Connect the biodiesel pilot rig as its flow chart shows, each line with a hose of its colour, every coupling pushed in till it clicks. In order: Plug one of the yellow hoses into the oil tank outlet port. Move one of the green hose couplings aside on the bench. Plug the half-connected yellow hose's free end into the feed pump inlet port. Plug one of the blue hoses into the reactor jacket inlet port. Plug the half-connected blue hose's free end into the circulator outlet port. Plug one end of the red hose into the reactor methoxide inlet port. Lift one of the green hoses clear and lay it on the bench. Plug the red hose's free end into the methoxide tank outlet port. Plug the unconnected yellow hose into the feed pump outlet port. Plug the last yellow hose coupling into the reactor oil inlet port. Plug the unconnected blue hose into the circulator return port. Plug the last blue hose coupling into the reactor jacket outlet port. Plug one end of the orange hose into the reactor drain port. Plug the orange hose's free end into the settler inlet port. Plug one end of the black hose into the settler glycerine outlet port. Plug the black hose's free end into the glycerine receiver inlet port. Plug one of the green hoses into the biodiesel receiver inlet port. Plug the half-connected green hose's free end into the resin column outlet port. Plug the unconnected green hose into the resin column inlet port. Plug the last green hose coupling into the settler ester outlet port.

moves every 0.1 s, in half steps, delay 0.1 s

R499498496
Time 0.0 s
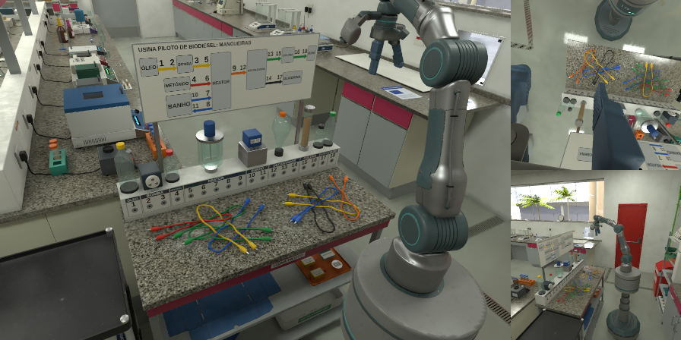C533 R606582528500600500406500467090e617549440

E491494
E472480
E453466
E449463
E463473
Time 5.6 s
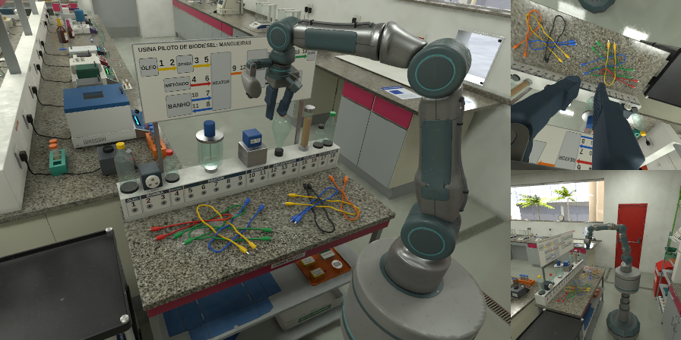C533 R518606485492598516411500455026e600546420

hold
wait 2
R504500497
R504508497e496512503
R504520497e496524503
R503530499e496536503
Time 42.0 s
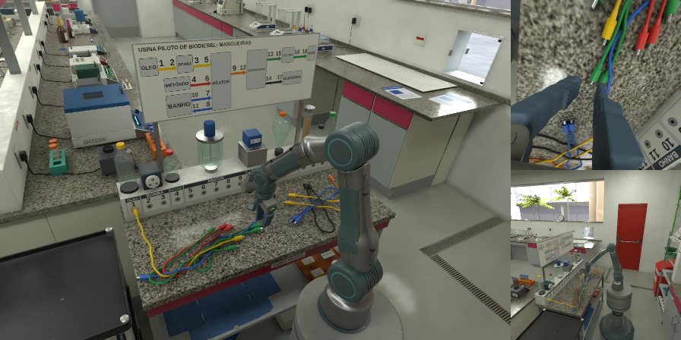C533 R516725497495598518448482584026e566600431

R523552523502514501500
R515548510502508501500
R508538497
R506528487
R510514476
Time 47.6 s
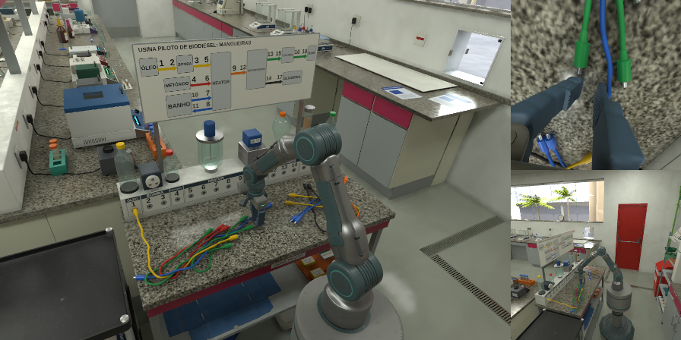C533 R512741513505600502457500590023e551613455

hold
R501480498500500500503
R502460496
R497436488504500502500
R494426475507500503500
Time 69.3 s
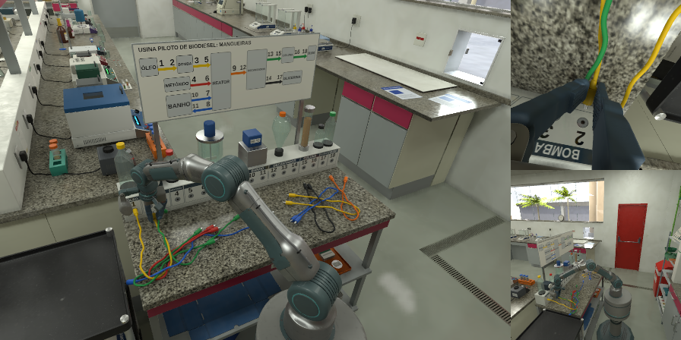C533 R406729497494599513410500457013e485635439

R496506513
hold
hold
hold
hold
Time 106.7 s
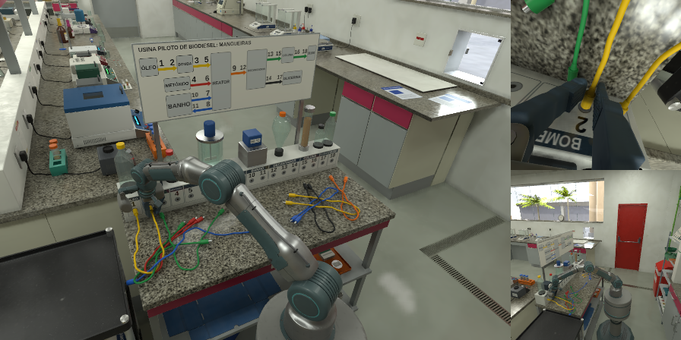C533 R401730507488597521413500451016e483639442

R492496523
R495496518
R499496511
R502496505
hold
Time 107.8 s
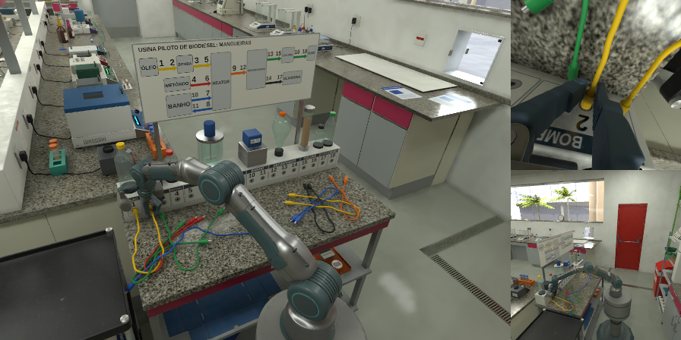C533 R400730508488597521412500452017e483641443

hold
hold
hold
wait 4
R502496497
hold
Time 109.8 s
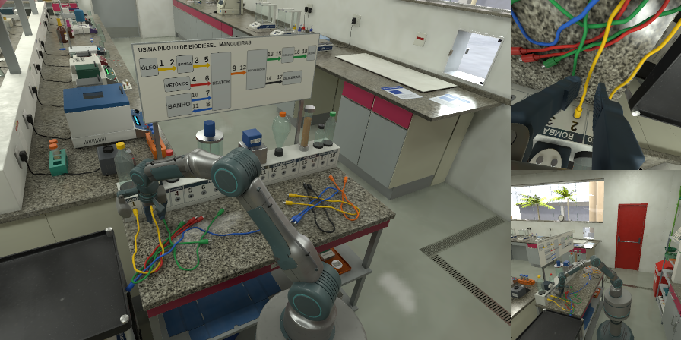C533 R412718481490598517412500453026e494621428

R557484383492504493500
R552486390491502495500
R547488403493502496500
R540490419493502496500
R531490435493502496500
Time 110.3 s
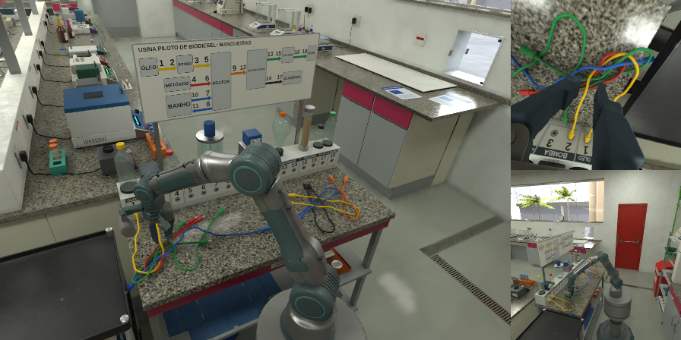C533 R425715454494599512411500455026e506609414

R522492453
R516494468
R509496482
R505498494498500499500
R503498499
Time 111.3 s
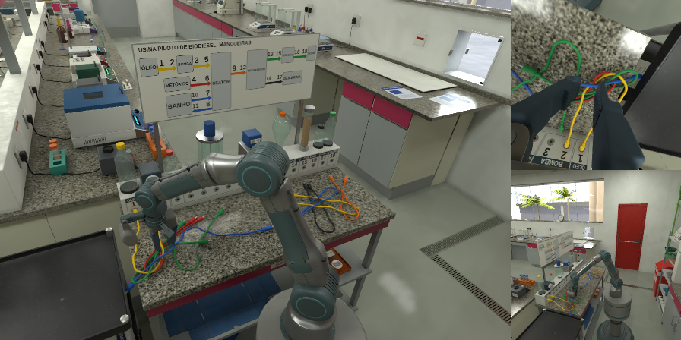C533 R429714445495599509413500451026e511606410

R507508511495446504500
R508510513495436504500
R509512514493430502500
R509514513493428501500
R507512514494428502500
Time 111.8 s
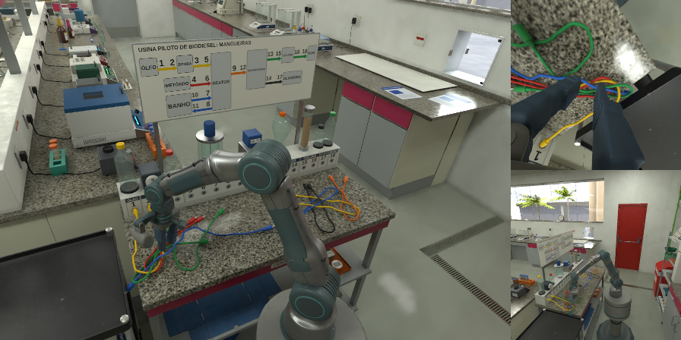C533 R430717448490600500450495414026e512606413

R509512514494430501500
R510512511493430498500
R511512514493428497500
R511512513494428496500
R511512515494430498500
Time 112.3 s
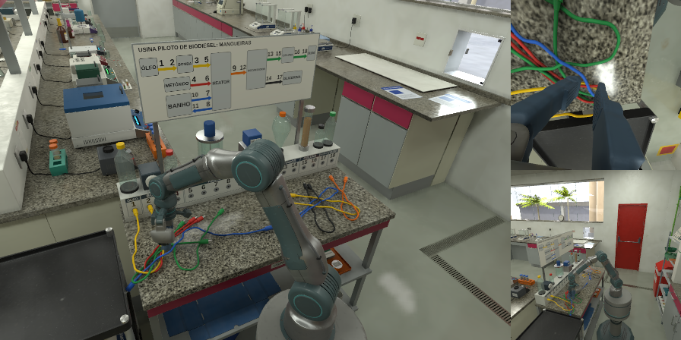C533 R432721452494599488511489401026e508610419

R512512512494432497500
R511510512495440496500
R508510511498448495500
R508514510498458496500
R505518506500466497500
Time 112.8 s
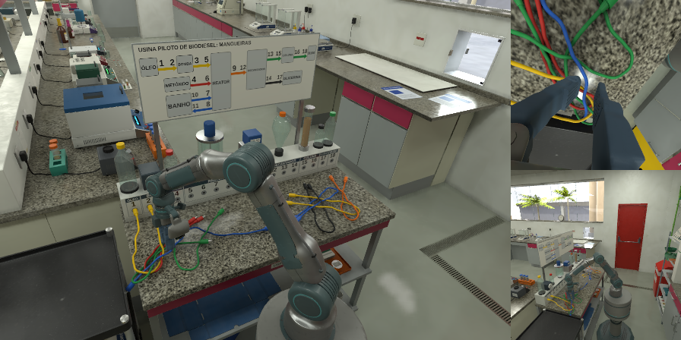C533 R434724455506599484560484422026e502614424

R506534505500478497500
R504544501501488499500
R503544500500496500500
R503530497
R504514499
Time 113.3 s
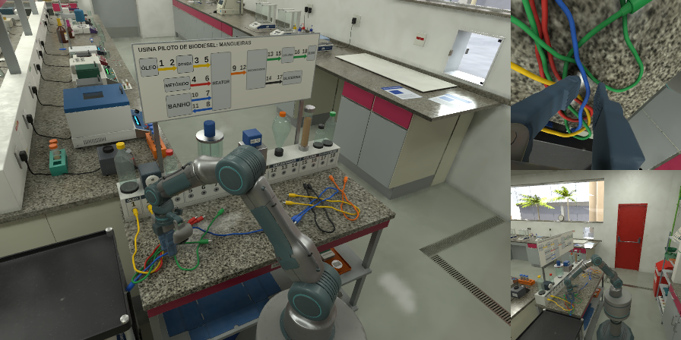C533 R434734456509598484571482432026e497618427

hold
hold
R501498499
hold
hold
hold
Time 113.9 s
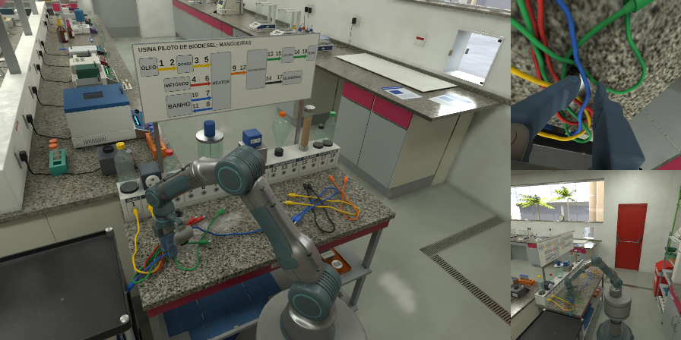C533 R434736456509598484571482431026e497619427

R501498499
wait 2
R497500506500500500474
R494500508
R496500507
hold
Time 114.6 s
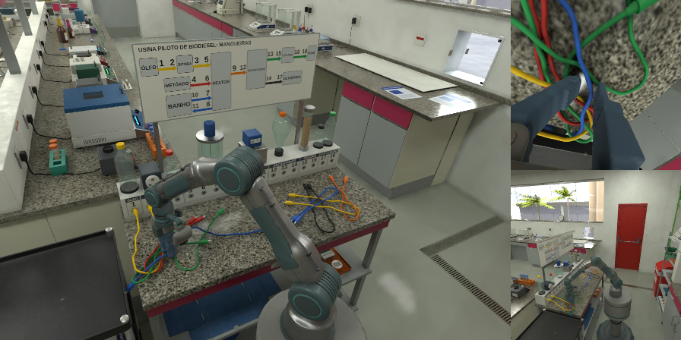C533 R433736457509598484571482431026e496620428

hold
hold
hold
R501498499
hold
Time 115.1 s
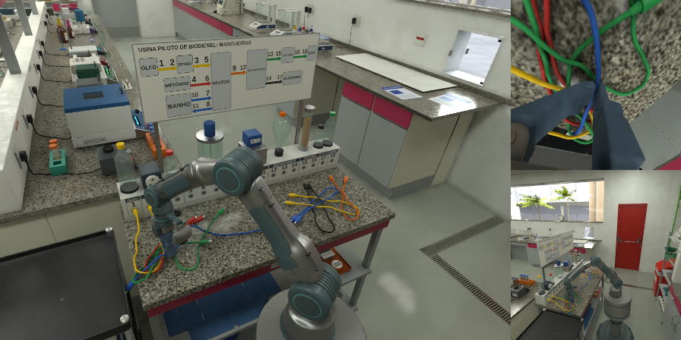C533 R433736458509598484571482431004e495620428

hold
R503476500501500501500
R503456500503502503500
R504434502503504503500
R507426502503504503500
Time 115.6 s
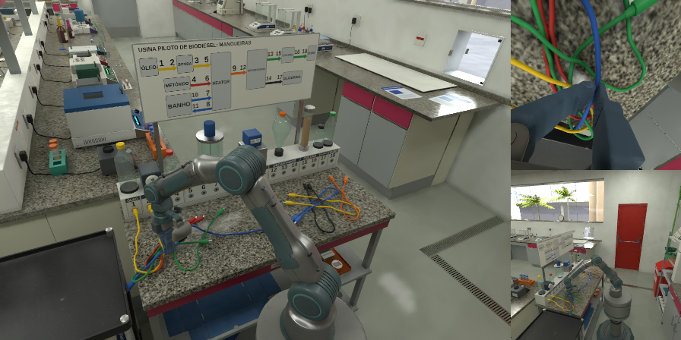C533 R433731458508599485570484431003e497618427

R507420504501506504500
R510420507501506504500
R513418510500508506500
R517414511500508506500
R520406514499510507500
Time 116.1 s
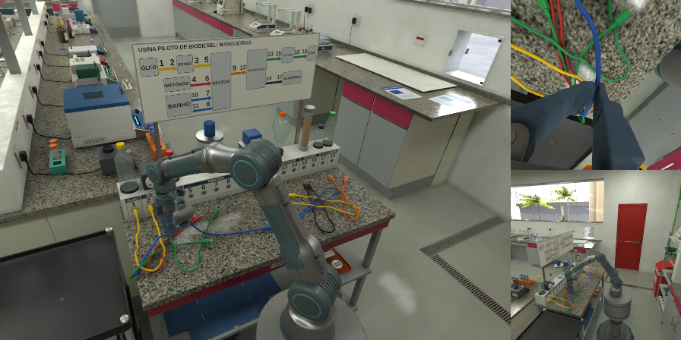C533 R435711460503599486567488426003e507611423

R522402515499510507500
R521404516499510507500
R520408514500508506500
R518420512501508506500
R515434510501506506500
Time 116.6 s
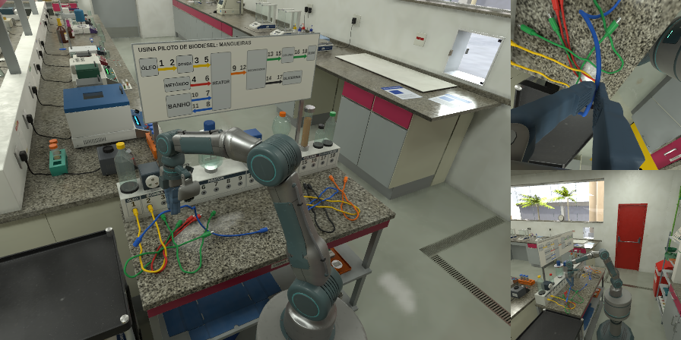C533 R440687464496599486561492421003e518605419

R512452507500504503500
R509464504499504502500
hold
R503492500
hold
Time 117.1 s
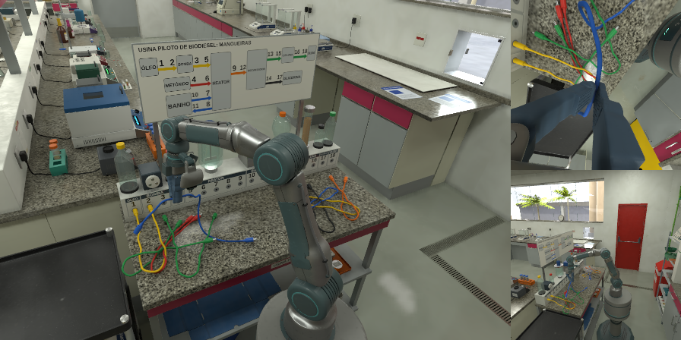C533 R442678465493599486559493419003e522604418

hold
hold
hold
hold
hold
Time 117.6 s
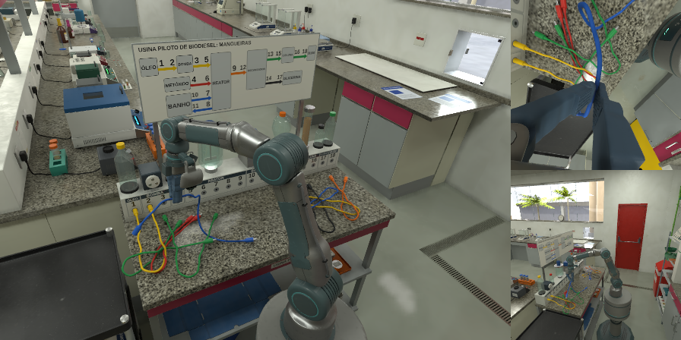C533 R442678465493599486559492419003e521604418

R506478502500504503500
R508456506498510506500
R513428512496516512500
R515412517495520514500
R516398520495522516500
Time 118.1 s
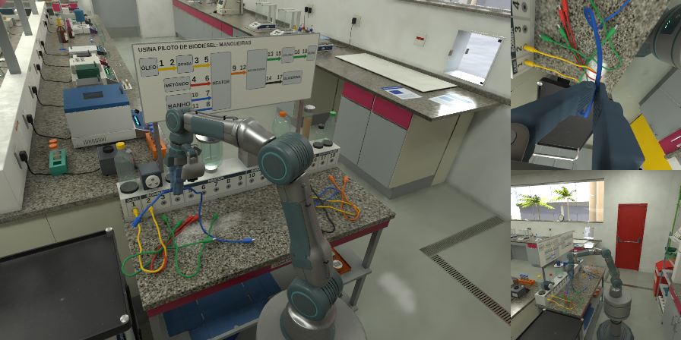C533 R443668467486598485552494415003e524603417

R515396518494524518500
R515394519495524518500
R515394520496524518500
R515394521497524518500
R516394521497524518500
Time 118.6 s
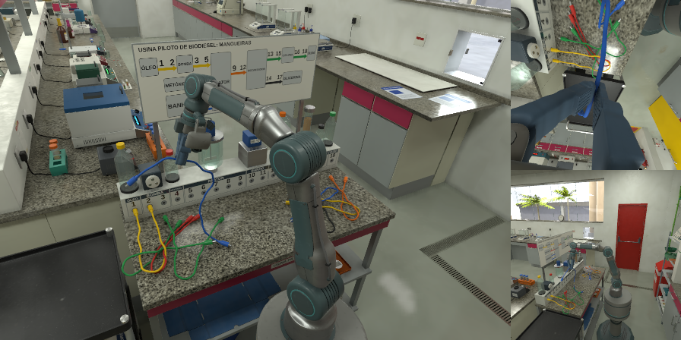C533 R446642472469594486534497406003e531601416

R517392520498524518500
R517394521499524518500
R516400520500522516500
R513408519501520516500
R510422514500516514500
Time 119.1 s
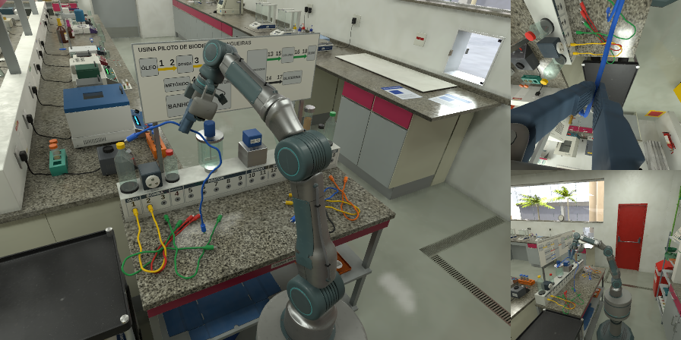C533 R450615478453588493514499401003e534600417

R511436511501514512500
R507454509501510508500
R506468506502506506500
R504484502
hold
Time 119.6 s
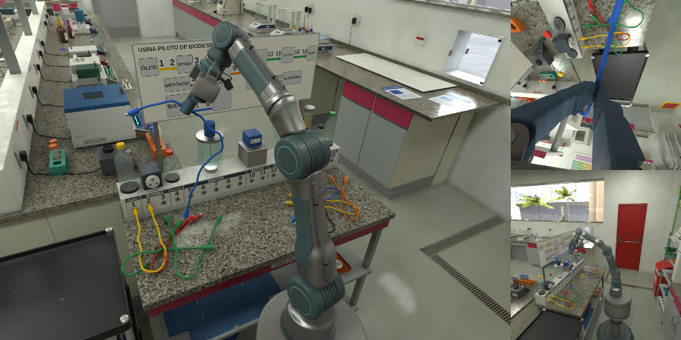C533 R451603481445584498504501400003e534601420

R502496498500502500500
hold
R502498498500500500500
hold
hold
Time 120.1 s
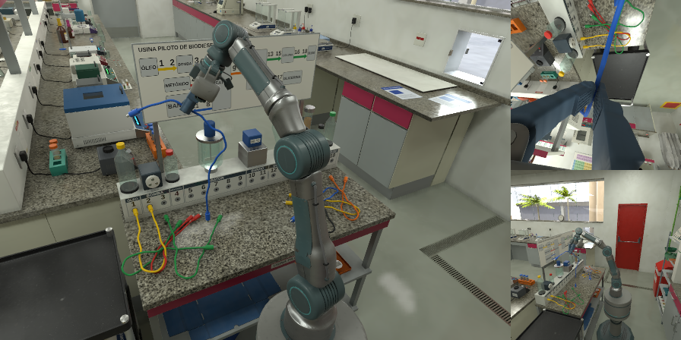C533 R451602481445584498504501400003e534601420

R504496496
hold
hold
R517498513500504502500
R537498530500506504500
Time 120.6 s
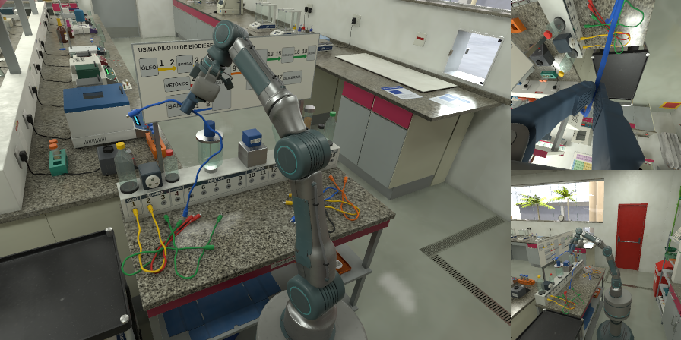C533 R452602481445584498504501400003e534601420

R562498550500510506500
R581500566500514508500
R590500574500518510500
R594500576502518510500
R593500577502518508500
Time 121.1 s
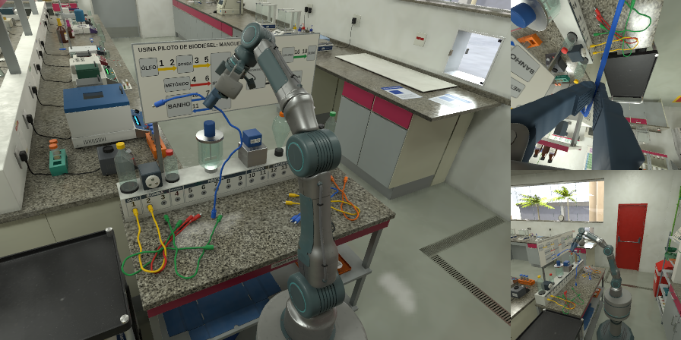C533 R469603496440580504493500400003e540600420

R591502576503520508500
R592504578503520508500
R593502576503518508500
R592500578502518508500
R591504576502518508500
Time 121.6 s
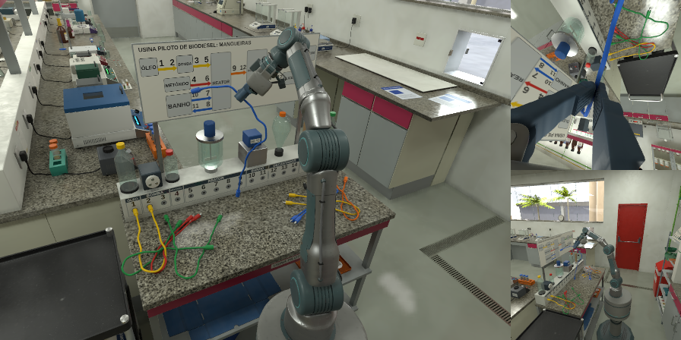C533 R493604517435575516477500403003e547601424

R587512564503518505500
R584524546502518501500
R575544518499516496500
R565562492496514489500
R548576464495510481500
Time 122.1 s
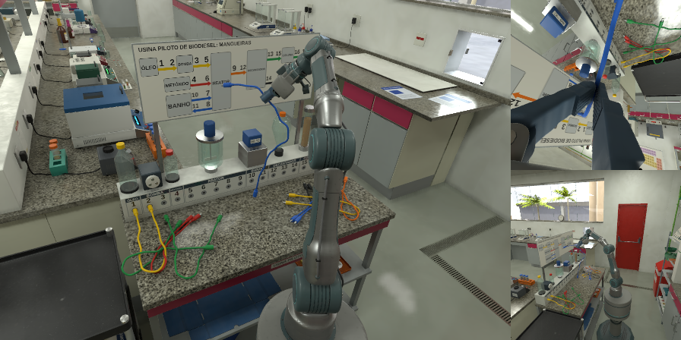C533 R514611529437573525463499407003e553602428

R538582445493508477500
R530586439490508478500
R530586439490508478500
R527586441489506476500
R523586442489506477500
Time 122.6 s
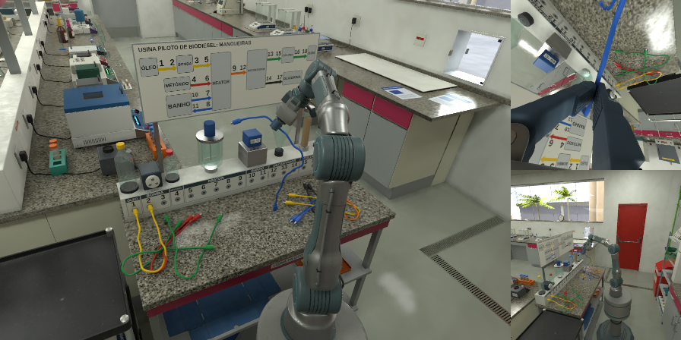C533 R524633517452585524456500410003e553597410

R516588447488508479500
R509592451487512480500
R497596461489514479500
R487596468488514479500
R476596479487514482500
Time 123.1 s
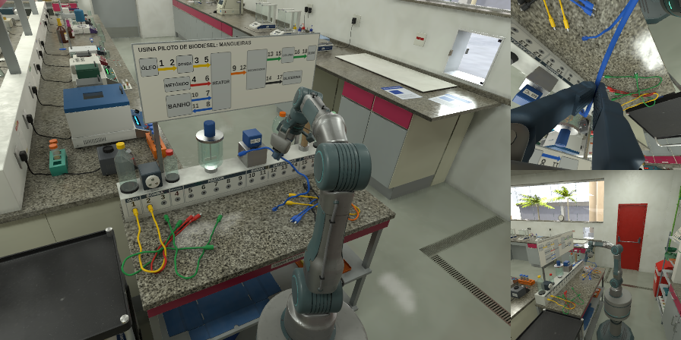C533 R526658505471594518447500415003e552596400

R470594486488516484500
R464594493490518485500
R460592496491520487500
R460594501491520489500
R461592506492520491500
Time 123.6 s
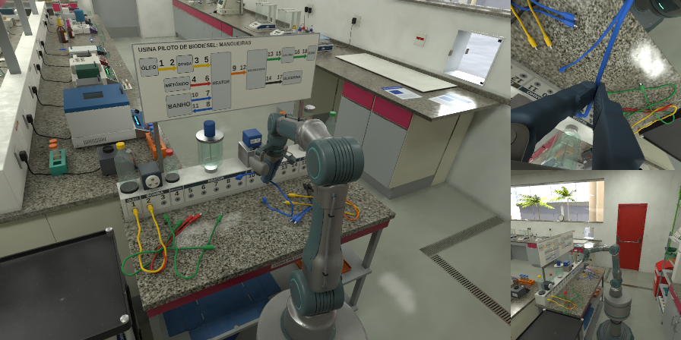C533 R517683503488599511434500425003e550597406

R460590512492522494500
R462586515493524496500
R468586514493522496500
R475586507493520499500
R487586494495516503500
